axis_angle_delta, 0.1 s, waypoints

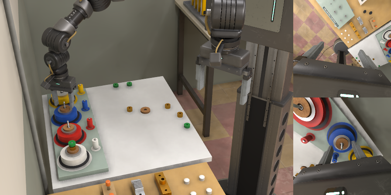R 496 -599 92, 0 0 -100, 35 -94 0, 58. L 604 142 467, 0 0 -100, 0 -100 0, 110. Base. Camera 1431 542 1041, -66 -51 -54, -60 80 -3

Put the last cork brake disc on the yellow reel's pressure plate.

right position: -1.3 1.2 5.1; rotation: 0.69 -0.70 -0.19 0.2
left position: -0.1 0.0 0.0
base: 0.0 0.0 0.0
